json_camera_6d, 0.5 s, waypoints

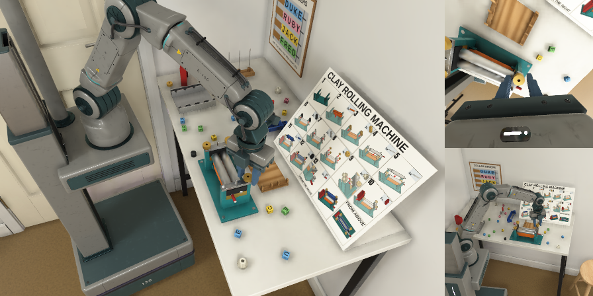R 68 75 873, 0 70 71, 79 44 -44, 33. Camera 796, 0 -70 -72
{"arm": {"position": [0.068, 0.075, 0.873], "rotation": [0.618, -0.562, 0.550, 0.786, 0.438, -0.436], "gripper": 0.033}}

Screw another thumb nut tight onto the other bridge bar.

{"arm": {"position": [0.068, 0.074, 0.873], "rotation": [-0.008, -0.715, 0.699, 1.000, -0.009, 0.001], "gripper": 0.003}}
